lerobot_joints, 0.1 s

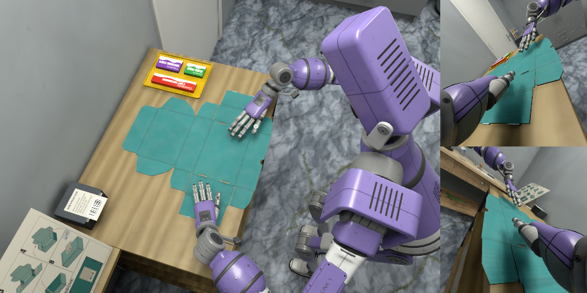R joints 44 45 -25 111 78 -63 -39, 451 -126 853, 8 21 -97, 37 90 22, 28, tips 55 104 75, 26 141 101, 4 153 102, -17 144 98. L joints 34 62 -17 106 95 -51 -47, 459 252 852, 12 -19 -98, -54 81 -22, 28, tips 56 -104 74, 26 -140 101, 5 -153 102, -18 -145 98. Torso joints 421. Base. Camera 266 554 1994, 20 -43 -88, -92 -40 -2
{"right_j1.pos": 43.9, "right_j2.pos": 44.6, "right_j3.pos": -24.8, "right_j4.pos": 111.2, "right_j5.pos": 78.3, "right_j6.pos": -62.5, "right_j7.pos": -38.8, "right_grip.pos": 29, "right_thumb_x.pos": 55.4, "right_thumb_y.pos": 104.0, "right_thumb_z.pos": 74.5, "right_index_x.pos": 26.2, "right_index_y.pos": 140.6, "right_index_z.pos": 100.7, "right_middle_x.pos": 4.1, "right_middle_y.pos": 153.2, "right_middle_z.pos": 102.0, "right_ring_x.pos": -17.2, "right_ring_y.pos": 144.3, "right_ring_z.pos": 97.9, "left_j1.pos": 34.0, "left_j2.pos": 61.5, "left_j3.pos": -16.5, "left_j4.pos": 105.6, "left_j5.pos": 94.6, "left_j6.pos": -51.3, "left_j7.pos": -46.7, "left_grip.pos": 29, "left_thumb_x.pos": 55.5, "left_thumb_y.pos": -103.8, "left_thumb_z.pos": 74.4, "left_index_x.pos": 26.1, "left_index_y.pos": -140.5, "left_index_z.pos": 100.8, "left_middle_x.pos": 4.6, "left_middle_y.pos": -153.4, "left_middle_z.pos": 101.5, "left_ring_x.pos": -17.7, "left_ring_y.pos": -144.7, "left_ring_z.pos": 97.5, "t1.pos": 421.1, "forward.pos": 0.0, "left.pos": 0.0, "turn_left.pos": 0.0}

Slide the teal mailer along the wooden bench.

{"right_j1.pos": 43.5, "right_j2.pos": 44.4, "right_j3.pos": -25.0, "right_j4.pos": 110.7, "right_j5.pos": 78.2, "right_j6.pos": -62.1, "right_j7.pos": -39.5, "right_grip.pos": 29, "right_thumb_x.pos": 55.3, "right_thumb_y.pos": 104.3, "right_thumb_z.pos": 74.7, "right_index_x.pos": 27.1, "right_index_y.pos": 143.0, "right_index_z.pos": 97.4, "right_middle_x.pos": 4.4, "right_middle_y.pos": 152.9, "right_middle_z.pos": 102.5, "right_ring_x.pos": -17.5, "right_ring_y.pos": 144.1, "right_ring_z.pos": 98.1, "left_j1.pos": 33.8, "left_j2.pos": 61.0, "left_j3.pos": -16.8, "left_j4.pos": 105.0, "left_j5.pos": 94.4, "left_j6.pos": -51.1, "left_j7.pos": -47.5, "left_grip.pos": 29, "left_thumb_x.pos": 55.6, "left_thumb_y.pos": -103.9, "left_thumb_z.pos": 74.3, "left_index_x.pos": 26.6, "left_index_y.pos": -143.1, "left_index_z.pos": 97.3, "left_middle_x.pos": 4.3, "left_middle_y.pos": -152.7, "left_middle_z.pos": 102.4, "left_ring_x.pos": -17.8, "left_ring_y.pos": -144.5, "left_ring_z.pos": 97.2, "t1.pos": 421.1, "forward.pos": -0.2, "left.pos": 0.0, "turn_left.pos": 0.0}
